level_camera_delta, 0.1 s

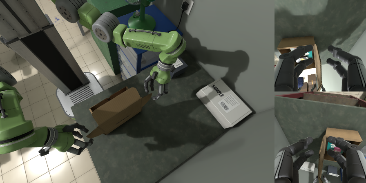R -208 609 58, 42 91 6, -58 22 79, 34, tips 18 -25 147, 18 25 147, -18 25 147, -18 -25 146. L 94 610 273, -19 90 -38, 58 -21 -79, 34, tips 18 25 147, 18 -25 146, -18 -25 146, -18 25 146. Base. Camera 799, 2 91 42, 100 -2 0

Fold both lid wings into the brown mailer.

R500506501499500499501t500500499i500500500m500500500r500501500 L499505499500500500501t500500500i500500500m500500500r500500501 B500500500
